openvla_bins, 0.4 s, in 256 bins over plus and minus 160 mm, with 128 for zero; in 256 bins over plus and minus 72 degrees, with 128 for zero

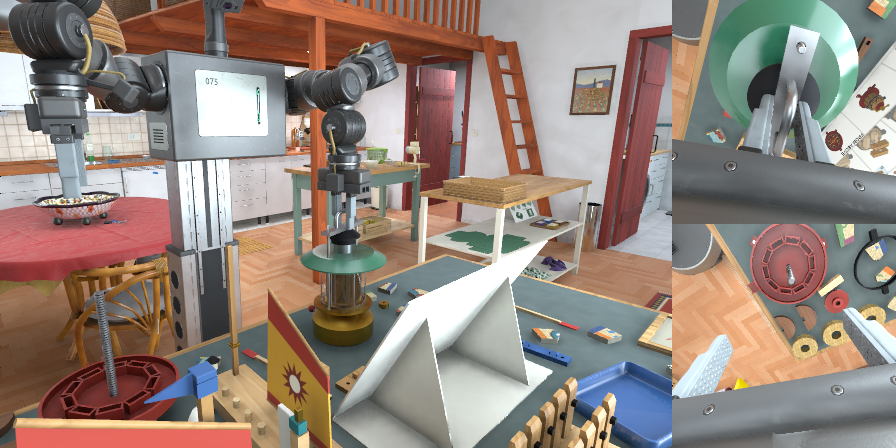R -385 -60 620, 0 97 24, 44 21 -87, 110. L 17 -2 934, 0 97 24, 83 13 -54, 21. Base. Camera 490, 0 -97 -24

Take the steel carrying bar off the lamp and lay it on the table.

128 128 128 128 128 128 255 128 110 126 128 128 128 0 128 128 128
